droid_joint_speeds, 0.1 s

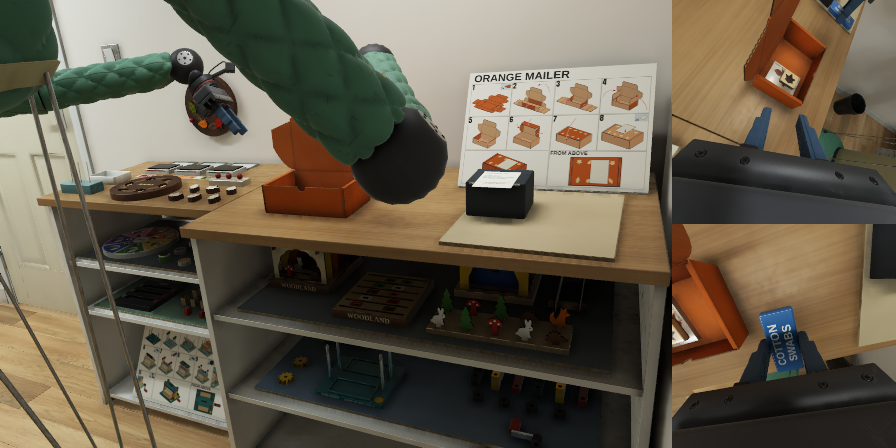R joints 26 31 -33 97 40 -102 31, 748 -262 119, 0 0 -100, 2 -100 0, 39. L joints 38 41 -50 97 84 -67 -31, 771 141 195, 4 -64 -77, -92 -32 22, 36. Torso joints 915. Base. Camera -278 -783 400, 80 51 -33, 50 -86 -9

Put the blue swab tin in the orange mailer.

[0.18, -0.33, -0.21, -0.20, -0.17, -0.04, 0.08, 0.68, 0.00, 0.00, 0.00, 0.00, 0.00, 0.00, 0.00, 0.67, 0.000, 0.000, 0.000, 0.00]
